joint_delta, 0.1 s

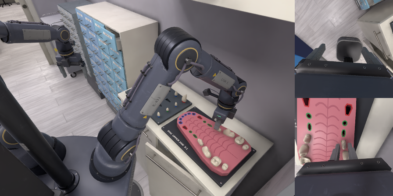R joints 40 18 -24 94 -3 52 -118, 262 -590 845, 0 0 -100, 85 -53 0, 23. L joints -22 24 -5 93 -18 70 25, 456 133 955, 0 0 -100, 0 -100 0, 110. Torso joints 428. Base. Camera -257 -352 1454, 74 11 -66, 11 -99 -4

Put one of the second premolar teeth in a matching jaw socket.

R443478500512470519584503 B500500500
